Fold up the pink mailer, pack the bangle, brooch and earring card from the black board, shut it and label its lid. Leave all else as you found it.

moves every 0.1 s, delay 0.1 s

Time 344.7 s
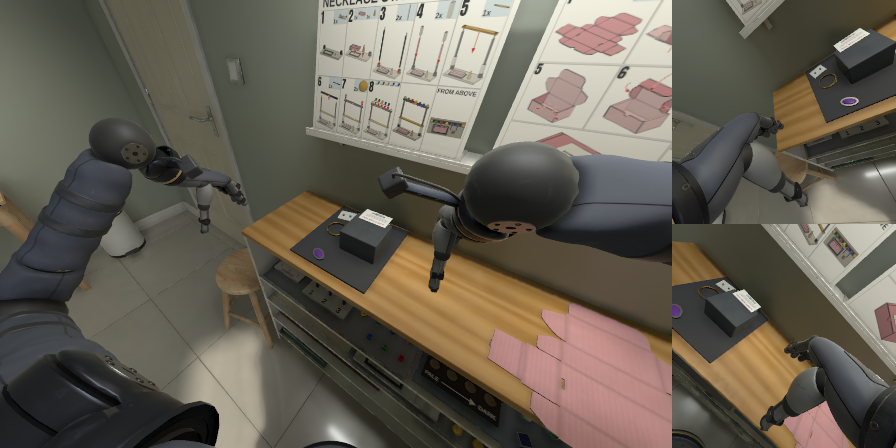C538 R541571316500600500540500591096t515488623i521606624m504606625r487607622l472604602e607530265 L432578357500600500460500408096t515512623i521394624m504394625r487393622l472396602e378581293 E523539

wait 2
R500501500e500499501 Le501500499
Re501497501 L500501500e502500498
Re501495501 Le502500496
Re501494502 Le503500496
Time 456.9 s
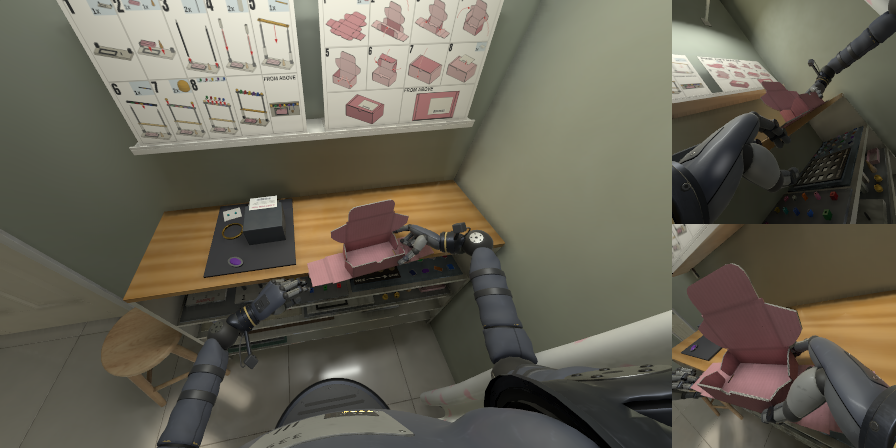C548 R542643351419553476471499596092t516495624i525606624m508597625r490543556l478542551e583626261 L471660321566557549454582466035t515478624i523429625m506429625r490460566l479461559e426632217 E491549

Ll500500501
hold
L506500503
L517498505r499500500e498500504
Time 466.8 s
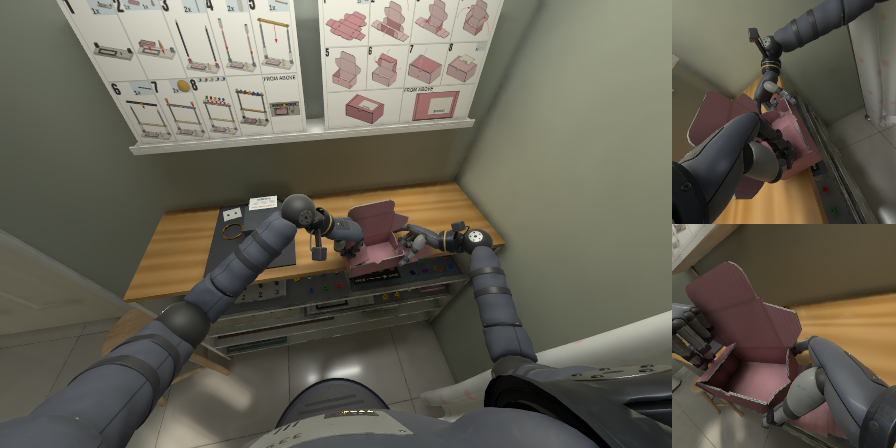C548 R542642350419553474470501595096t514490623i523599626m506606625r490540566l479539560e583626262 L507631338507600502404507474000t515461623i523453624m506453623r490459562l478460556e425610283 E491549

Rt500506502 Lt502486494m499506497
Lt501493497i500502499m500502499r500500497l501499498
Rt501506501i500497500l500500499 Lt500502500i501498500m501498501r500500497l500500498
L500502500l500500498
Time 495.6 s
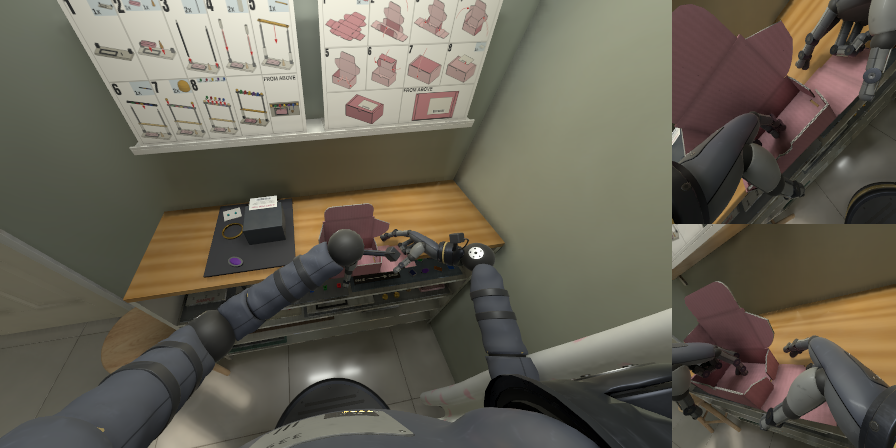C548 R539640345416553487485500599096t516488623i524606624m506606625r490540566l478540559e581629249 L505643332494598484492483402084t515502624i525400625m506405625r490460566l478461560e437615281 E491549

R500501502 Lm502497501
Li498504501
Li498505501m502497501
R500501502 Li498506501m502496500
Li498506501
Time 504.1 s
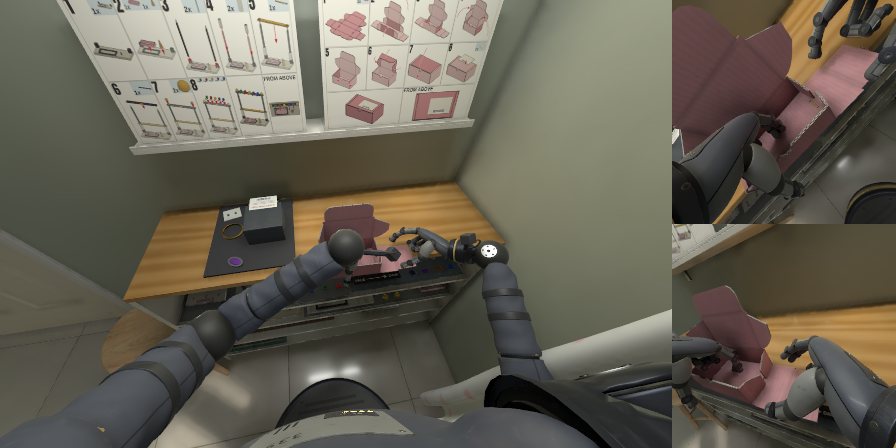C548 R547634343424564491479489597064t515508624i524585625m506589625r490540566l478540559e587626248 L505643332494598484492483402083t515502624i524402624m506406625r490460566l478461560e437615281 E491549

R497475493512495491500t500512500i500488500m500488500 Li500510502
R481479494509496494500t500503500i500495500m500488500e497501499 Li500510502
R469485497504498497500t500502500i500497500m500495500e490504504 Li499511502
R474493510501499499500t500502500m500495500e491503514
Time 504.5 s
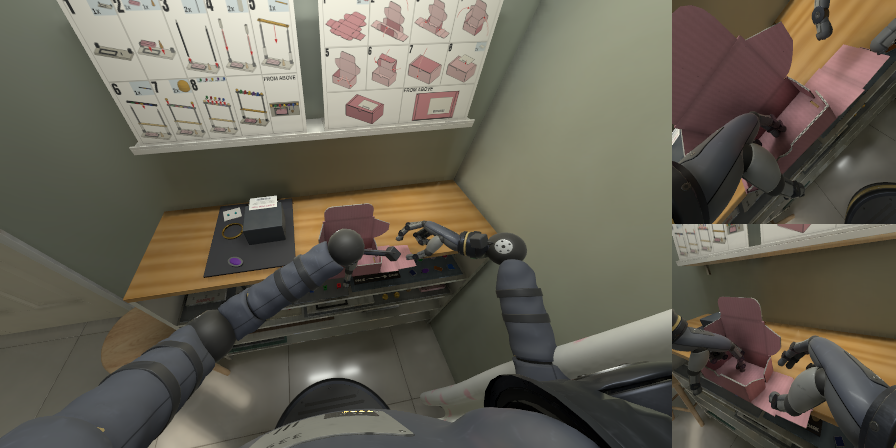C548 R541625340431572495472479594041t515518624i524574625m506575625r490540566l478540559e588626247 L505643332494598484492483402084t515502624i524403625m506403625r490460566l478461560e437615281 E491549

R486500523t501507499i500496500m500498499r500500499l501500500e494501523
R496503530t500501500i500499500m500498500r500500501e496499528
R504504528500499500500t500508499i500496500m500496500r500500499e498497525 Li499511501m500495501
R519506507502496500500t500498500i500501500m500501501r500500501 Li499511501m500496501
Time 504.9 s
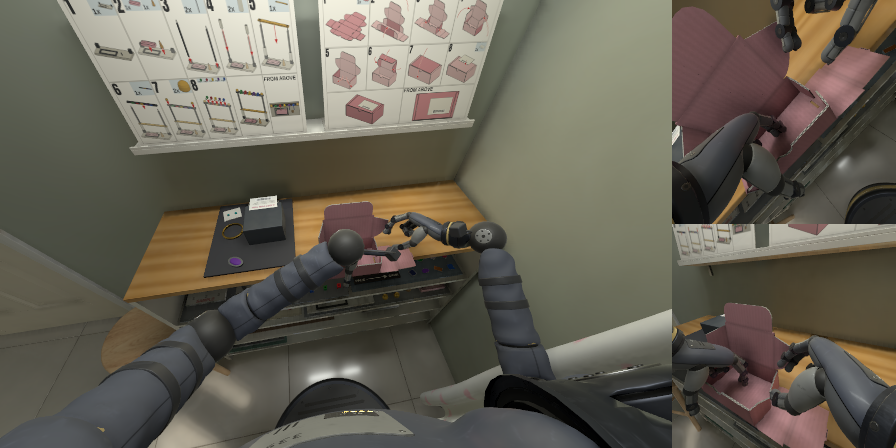C548 R538625350431572495471479593035t515522624i524572625m506572625r490540566l479540559e586625258 L506643332494599484492483402084t515502624i524403626m506402625r490460566l478461560e437615281 E491549

R533508483503492501500 Li499511501
R540512472502491502500
R540515473501492503500t500498501
R534516480502492502500 Li499504500m500498501
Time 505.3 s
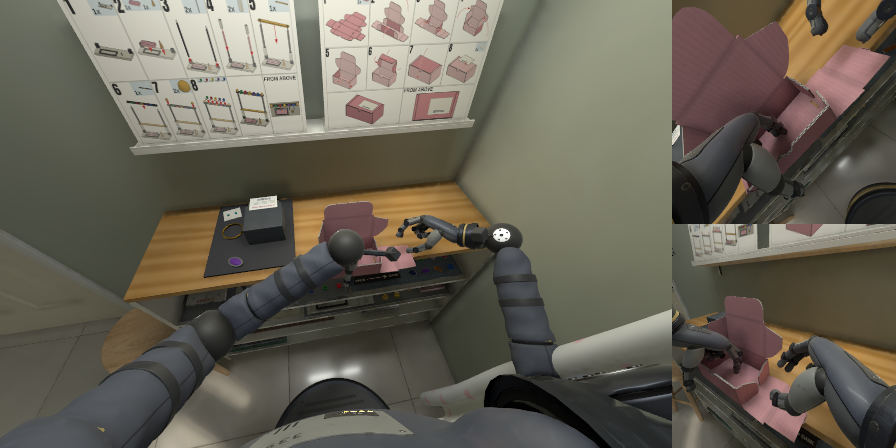C548 R552629343431571490462475589037t515521624i524572625m506573625r490540566l479540559e593623250 L505643332494598484492483402082t515502624i523409626m506402625r490460566l478461560e437615281 E491549

R526515486506491502500 Li500503500
R517512492511492501500 Li500502500
R510510496514493500500 Li500499500m500499501
R507509498516494500500 Li500498500
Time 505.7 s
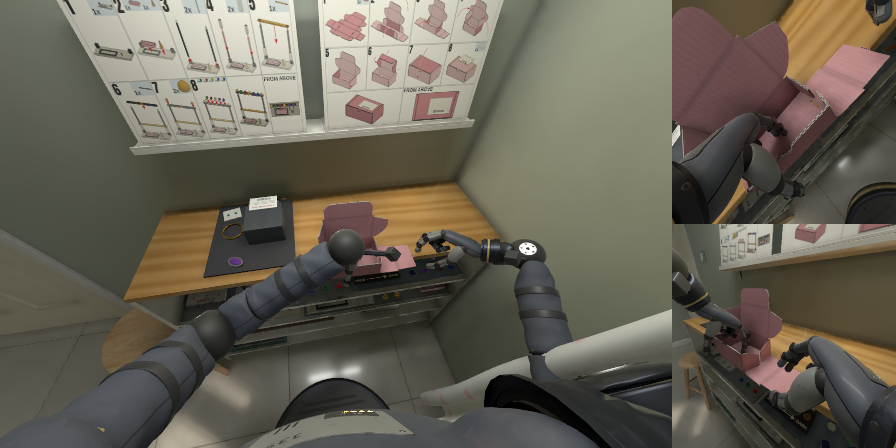C548 R562635336430571492451461578037t515521625i524573625m506573625r490540566l479540559e593623247 L505643332494598484492483402081t515502624i523410626m506402625r490460566l478461560e437615281 E491549

R507509499517493501500 Li500497500
R507508500517493501500 Li500496500m500500501
R506508501516494500500 Li500495500m500501501
R506509501516494500500 Li500494499
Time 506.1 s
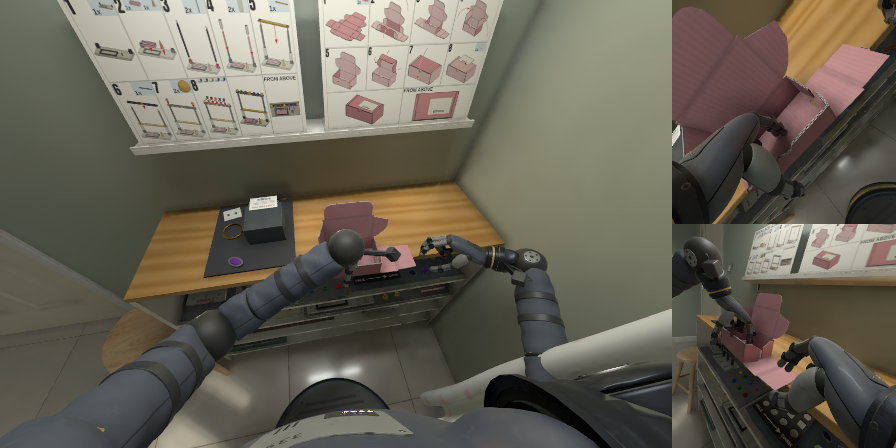C548 R565638336430571502446445563037t515521625i524573625m506573625r490540566l479540559e591624248 L505643332494598484492483402082t515502624i523410626m506401625r490460566l478461560e437615281 E491549

R506509501517493500500 Li501493499m500502501
R505508502517493500500 Li501492499m500503501
R505511502516494501500 Li501491499
R504521503515496502500 Li501490499m500504502
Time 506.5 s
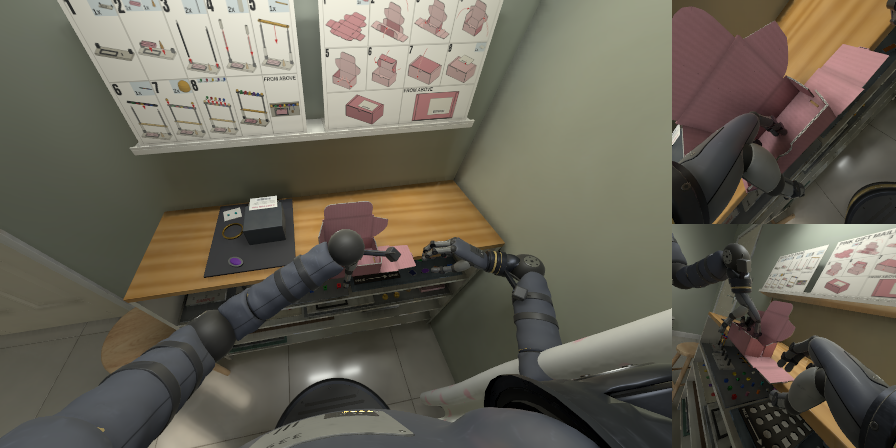C548 R568642337429568515441430539037t515521625i524573625m506573625r490540566l479540559e589625252 L505643332494598484492483402082t515502624i523409626m506401625r490460566l478461560e437615281 E491549

R503532504515499504500 Li501489498m499505501
R501541505514500505500
R498542506513501505500 Li501492498m499506501
R487525504508501503500 Lm500506502
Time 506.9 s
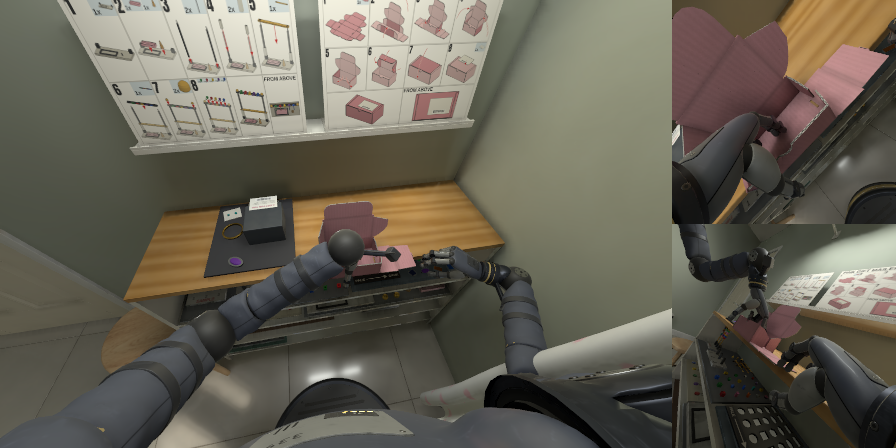C548 R568658339424558528446419522037t515521625i524573625m506573625r490540566l479540559e584626259 L505643332494598484492483402084t515502624i524404625m506402625r490460566l478461560e437615281 E491549

R478505502 Lm500507502
R480489501
R487480501 Li499500500
R491475502499499499500 Li499505501m500506502
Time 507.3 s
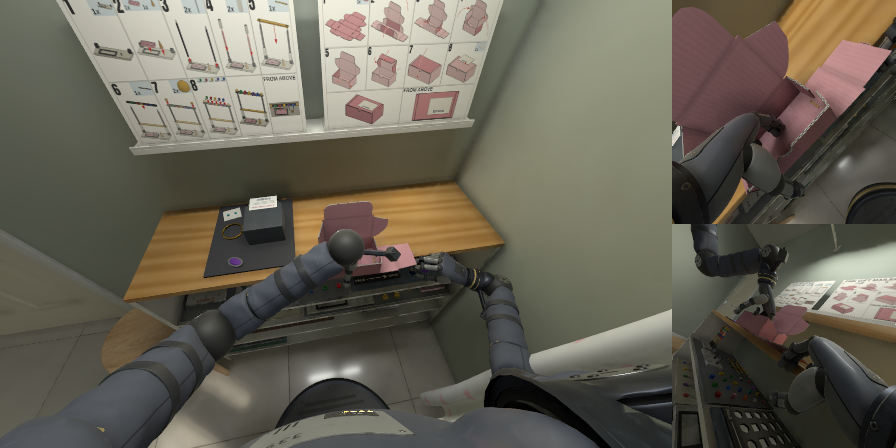C548 R561656339424557530447418520037t515521625i524573625m506573625r490540566l479540559e580628255 L505643332494598484492483402087t515502624i524398624m506403625r490460566l478461560e437615281 E491549

R492474502499498498500 Li499506501
R490473503499496497500
R490475503499495497500 Li500504501
R494485503499496498500 Lm499506501
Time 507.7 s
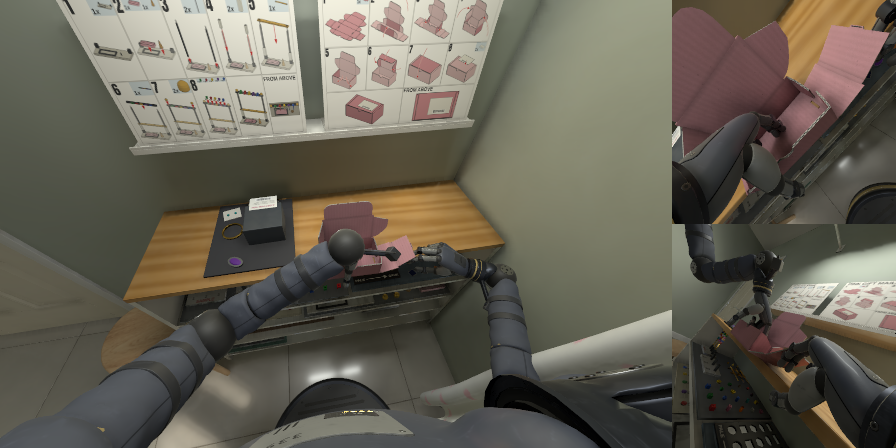C548 R557645340425560526443420519037t515521625i524573625m506572625r490540566l479540559e581628254 L505643332494598484492483402084t515502624i523402625m507404625r490460566l478461560e437615281 E491549

R497495502m500501500 Li500503501
hold
Li501504501
Rm500502500
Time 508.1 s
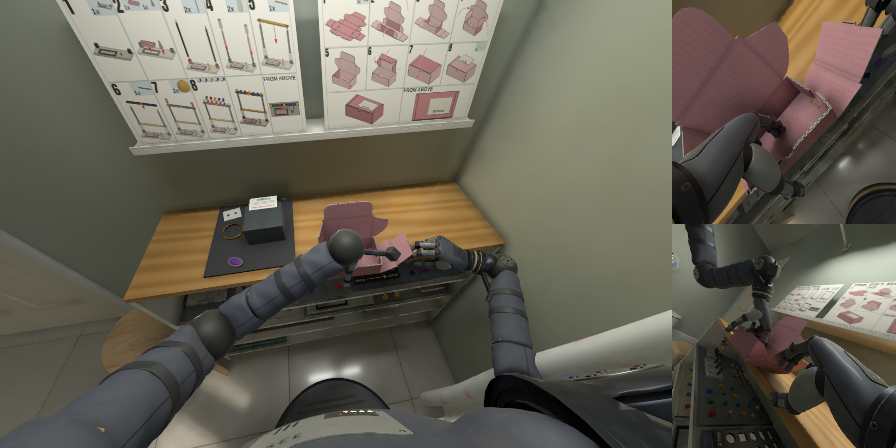C548 R556642340425561524442421518037t515521625i524573625m506572625r490540566l479540559e581628255 L505643332494599484492483402083t515502624i523402625m506406626r490460566l478461560e437615281 E491549

hold
R495495501499498497500 Li500505501
R486486502498494491500 Li500506501m500502501
R479480503497491487500
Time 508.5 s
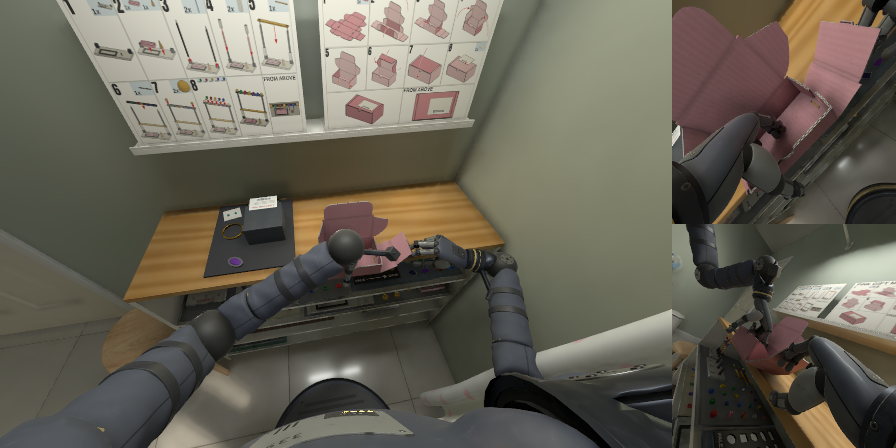C548 R552638340429568518434427516037t515521625i524573625m506573625r490540566l479540559e582627256 L505643332494599484492483402083t515502624i524402625m506407626r490460566l478461560e437615281 E491549

R477479503497490486500 Lm500501501
R476481503498489487500 Li500507501
R476485503498488488500 Lm500500501
R477489503499489489500m500501501 Lm500499500
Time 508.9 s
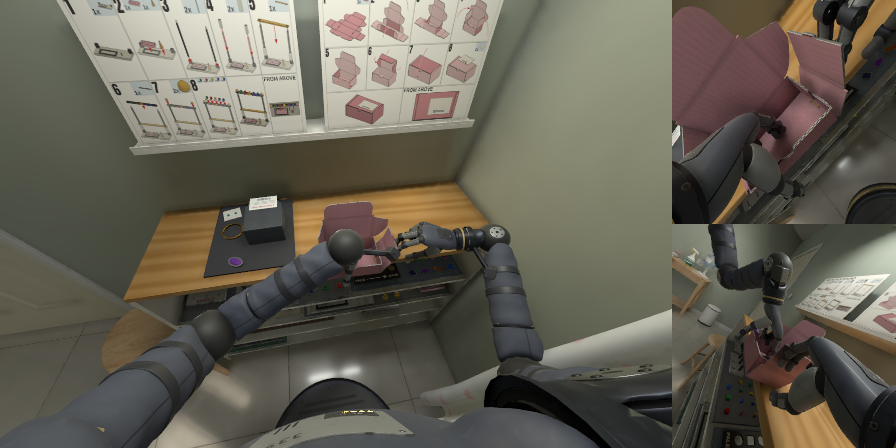C548 R544632340440580506420440507037t515521625i524573625m506573625r490540566l479540559e586624264 L505643332494599484492483402083t515502624i524402625m506407626r490460566l478461560e437615281 E491549

R477492502499490491500 Li500508501
R478494502499491494500 Lm500498500
R479496501500493497500 Lm500498500
R481501501500494497500 Li500509501m500497500
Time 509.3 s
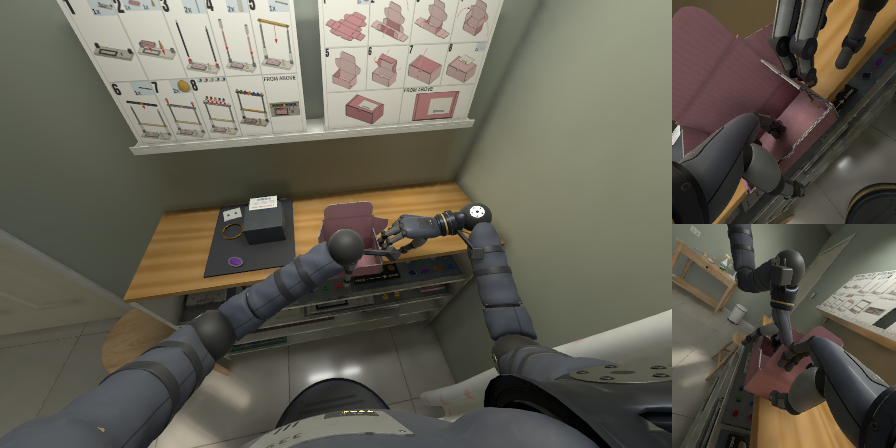C548 R533629340449586497414449496036t515521625i523571625m506573626r490540566l479540559e585622272 L505643332494599484492483402083t515502624i524402625m506407625r490460566l478461560e437615280 E491549

R482506500501494495500m500501500
R484511500501495494500i500503501 Li500510501
R487515500501496494500i500504501 Lm501496500
R492514501500498495500 Li500511502
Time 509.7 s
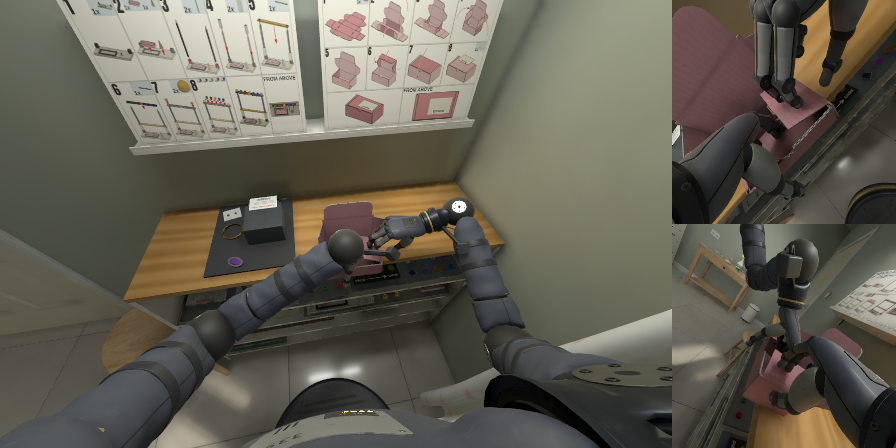C548 R528633340456590495411456489037t515521625i523573625m506572625r490540566l479540559e582622275 L505644332494599484493483402083t515502624i524402625m506406625r490460566l478461560e437615280 E491549

R497508501i500501500 Lm501495500
Ri500499500
R500501501500500500500 Li500512502m500495500
R500501501
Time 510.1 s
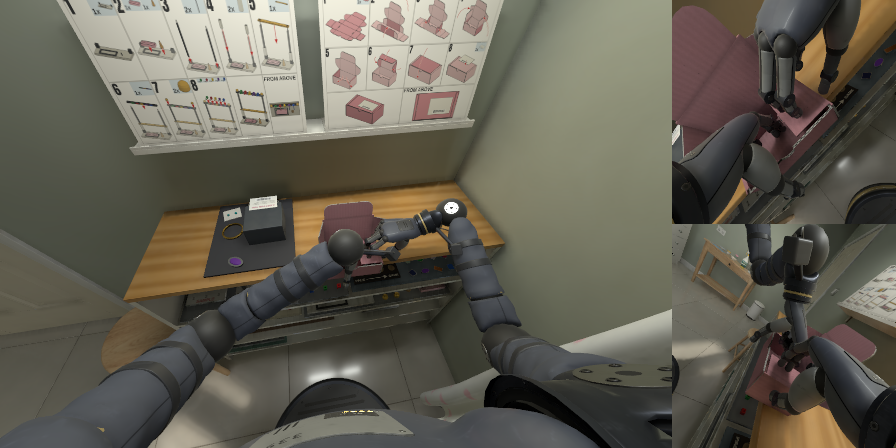C548 R528635340458590495410457489038t515521625i523573626m506574625r490540566l479540559e582622275 L505643332494599484493483402084t515502624i524402625m507404625r490460566l478461560e437615281 E491549

R500503501t500506500i500494500 Li500513502
R500505501500499500500
R500507501500498499500t500506500i500494500
R500508501500499497500t500505500i500501500
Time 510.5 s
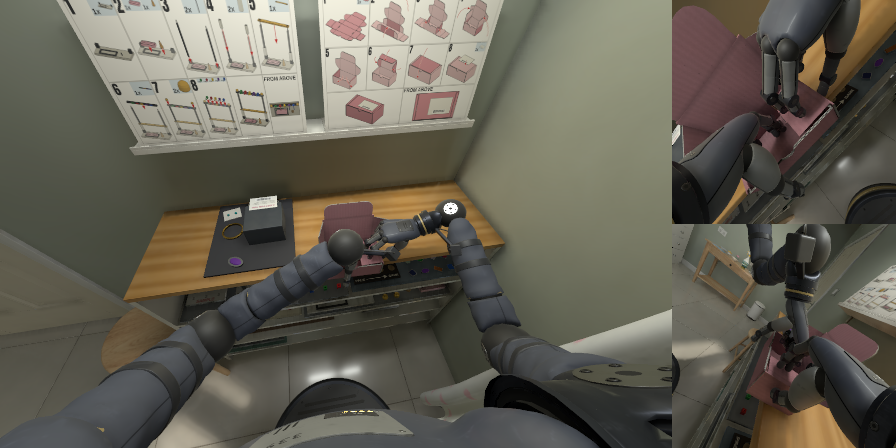C548 R528637340459591494410458487031t515526625i524569626m506574626r490540566l479540559e582622276 L505643332494599484493484402084t515502624i524403625m507403625r490460566l478461560e437615280 E491549

R500507501501500494500t500507498i500495499m500496499r500500499 Li500513502m499498501
R500506501501500491500r500500498l500500499 Li500514501
R500504501502500488500i499492499m500495499r500500497
R499503501502500486500l500500498 Li499512501
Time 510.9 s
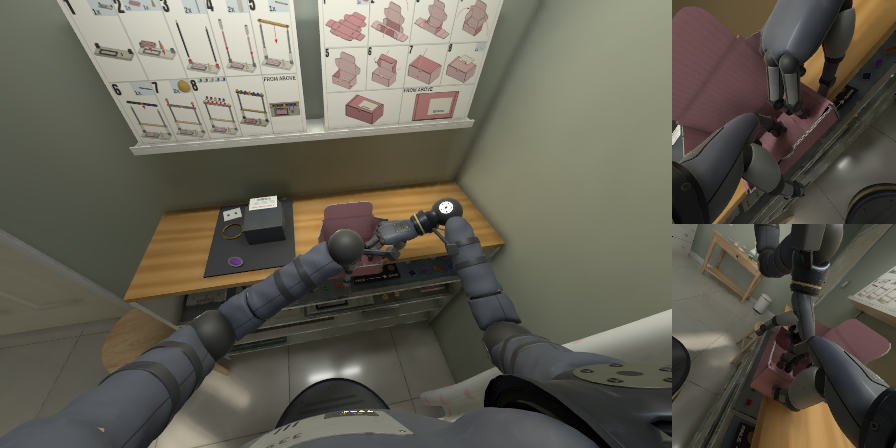C548 R528639341472596497405472486023t515531623i524568626m506570625r490540564l479540558e583621277 L505643332494599484492483402080t515502624i524411626m506402625r490460566l478461560e437615281 E491549

R498503501502500485500t500502500
R497502501502500485500t500502500i500495499 Li499502500m499500501
R497502501502500485500t500503500m500499500 Li499501500m500500501
R497503501502500485500t501505499i500496499m500498499 Li500499500m500501501
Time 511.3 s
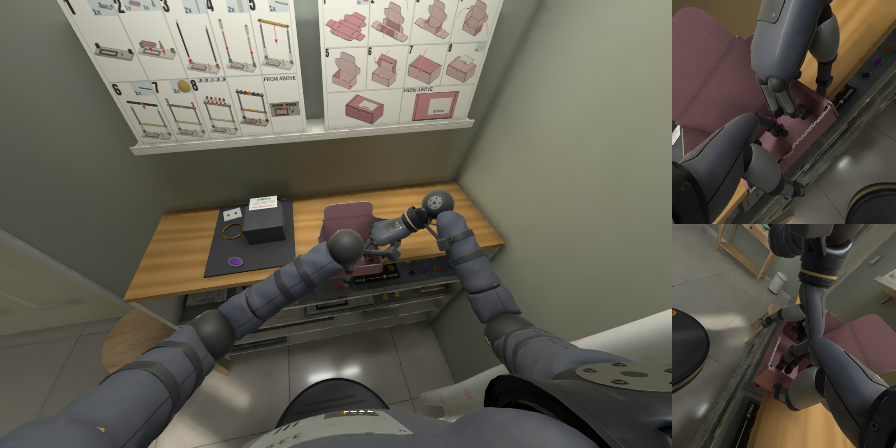C548 R528639341491600499401491486020t515531624i524564625m506569625r490540563l479540557e584618281 L505643332494598484492483402080t515502624i524412626m506402625r490460566l478461560e437615281 E491549

R497503501502500485500t501507498m500497499r500501499 Li500498500
R497504500502500485500t501508498i499496499m500497499l500500499 Li500496500m500502501
R498503501502500488500t501508498m500497500 Li500495500
R501502501t501509498i499496500r500500499 Li500493499
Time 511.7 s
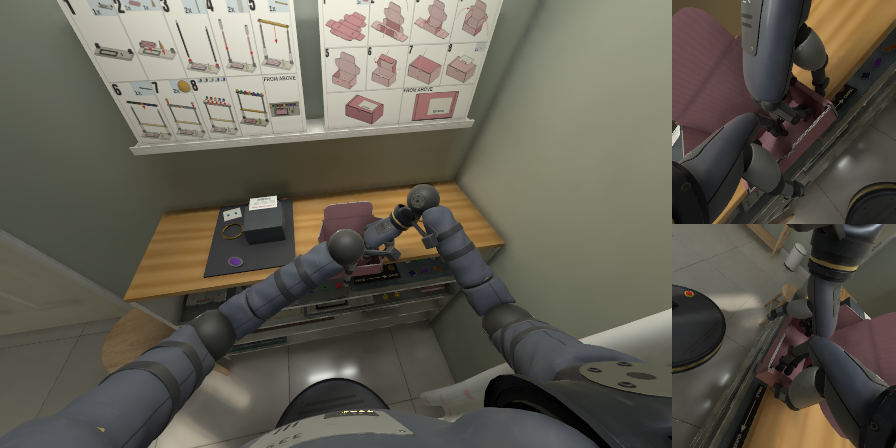C548 R528640341512599502402512486016t515532623i523562624m506565624r490541563l479540556e583616285 L505643332494598484492483402081t515502624i524412626m506402625r490460566l478461560e437615281 E491549

Rt501511497i500495499m500497500r500500499 Li500492499m501503501
R502503501t501512496i500493498m500497499l500500499 Li500491499m501504501
R503503502499500503500t501513496i499492498m500496499r500500499 Li500490498m501505501
R504502502499500508500t501514496i499492498 Li500489498m501506501
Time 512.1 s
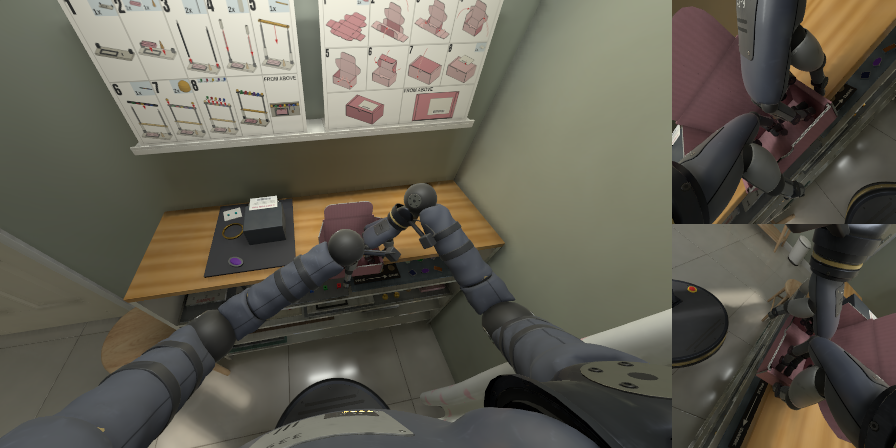C548 R528639341511599502402511486015t515534623i524563625m506564624r490541562l478540556e584616285 L506643332494598484492483402082t515502624i524409626m506401625r490460566l478461560e437615281 E491549

R505502502498500512500t501515495m500495498r500500499e501506490 Li500489498
R505501502498500514500t501516495i499489497m500494498l501501499 Li500491498m500507501
R503501501498500511500i498487496m499493497r500501499 Li500492499
R502501501t502516495i498486496m499492497
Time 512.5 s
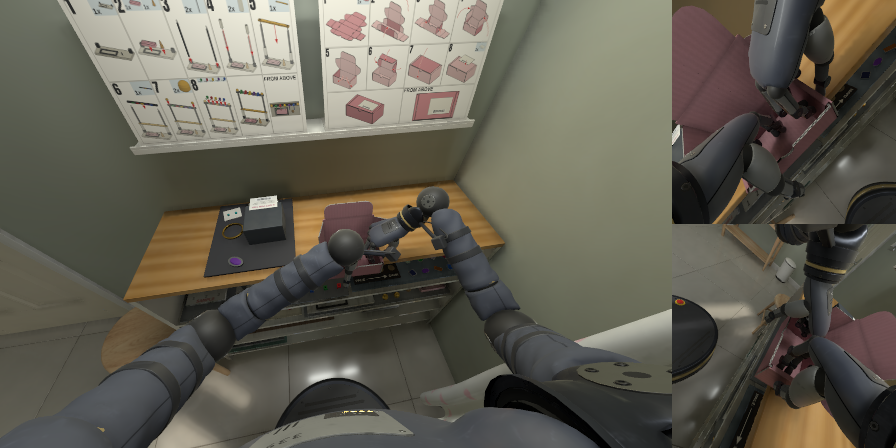C548 R529639341494600500401494487013t515536623i524563625m506564624r490541561l479540555e584618281 L505643332494598484492483402084t515502624i523402625m507405625r490460566l478461560e437615281 E491549

Rt502517494i498485495m499491496 Lm500504501
hold
Rt502520493i498484495m500490496r500500499l500500499 Li501497500m500501501
Rt503521492i497483494 Li501498500m500500501
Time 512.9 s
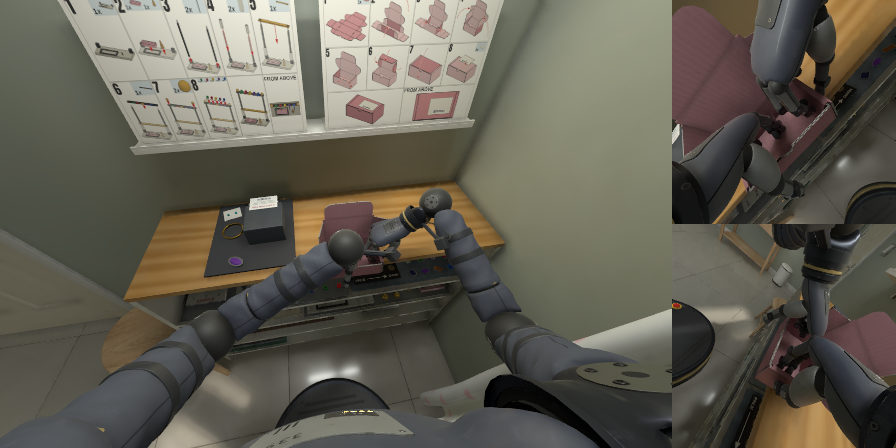C548 R529639341493600499401493487012t515536623i524563626m506563624r490542560l479541554e585618281 L506643332494598484492483402083t515502624i523401625m507407626r490460566l478461560e437615281 E491549

Rt503522491m500489495 Lm500499500
Li501499499
Rt503524490i497482493m499488495r499501499 Lm499498500
Li501500499m499497500
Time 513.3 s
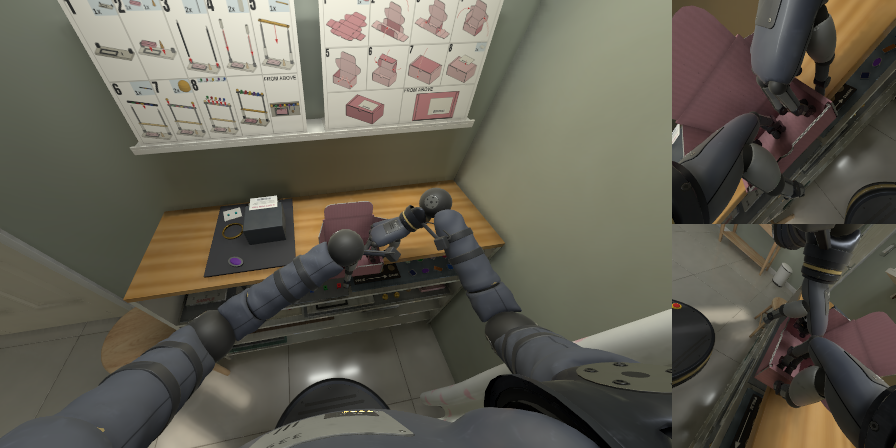C548 R529639341493600499401493487011t515536623i524563626m507563624r490542559l479541554e585618281 L506643332494598484492483402083t515502624i523401625m507407626r490460566l478461560e437615281 E491549

Rt503525489i497481493m499487494l500500499 Li501500500
Rt504526488i497480492r500500499 Li501501500m499496500
Rt504527487m499486493 Li501501501m499495500
Li501502501m499494500
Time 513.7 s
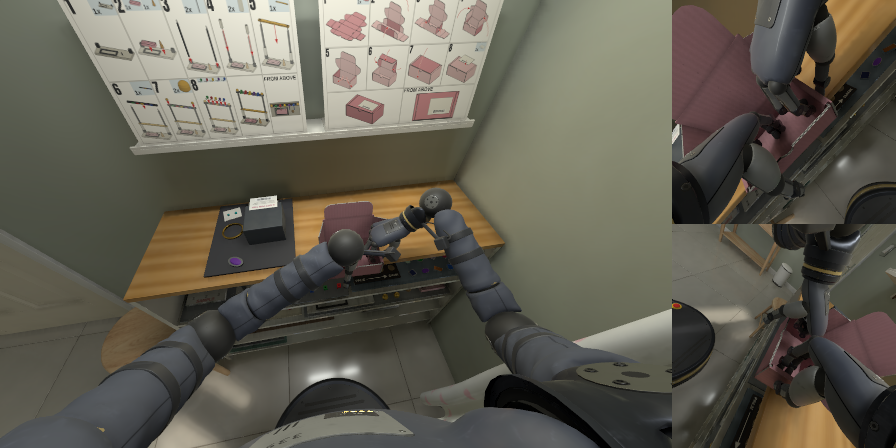C548 R529639341493600499401493487011t515537623i524562626m506563624r490542558l478541553e585618281 L506643332494598483492483402083t515502624i523401624m506407625r490460566l478461560e437615281 E491549

Rt504529486i496479491r500500499l500501499
Li501503501m500495500
Rt505530485i497481492m500487494r500501499
Li502504501m500495500
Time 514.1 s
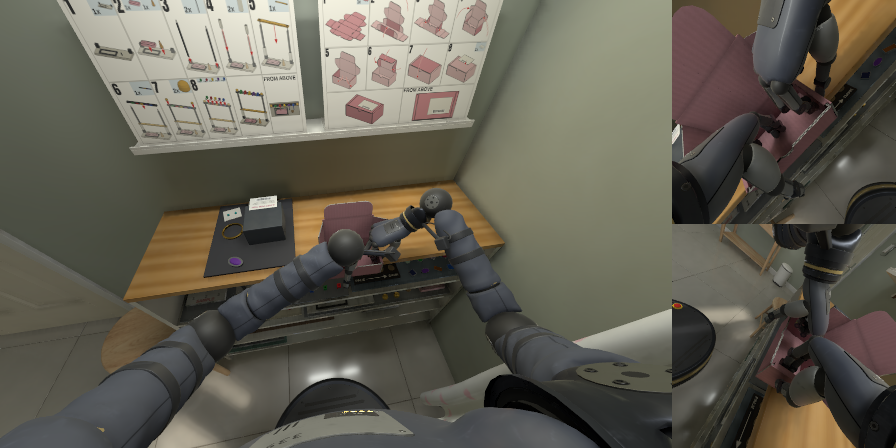C548 R529639341493600499401493486003t515539623i524557624m506558622r490543557l478542552e585618280 L505643332494598484492483402084t515502624i524402625m506404625r490460566l478461560e437615281 E491549

Rt506531484i498482492m500488494r500501499
Rt505532483i496481492m500487494
R499503501500500498500t504527487i497485494m500490495l500500499 Li501504501
R498508501501500495500t503520492i499488496m500493497r500500499 Li501505501m500497501
R498512502501500493500t503516494i502490497m499495498
R499516501500500495500t502513495i499492497m500497498 Li501506501
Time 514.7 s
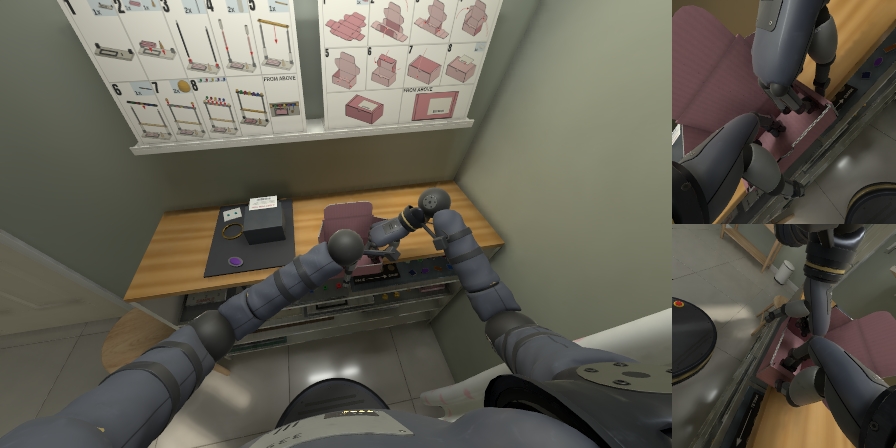C548 R529640341498600501401498487004t515539623i523557625m506558622r490543556l478542551e584618282 L505643332494598484493483402085t515502624i524402625m506403625r490460566l478461560e437615281 E491549

R500519501499500496500i499494498m500499500
R500521501499500497500t501512496 Li501506501
R500517501t501510497i499495498m500500501 Li500506501m500498501
Li500506501
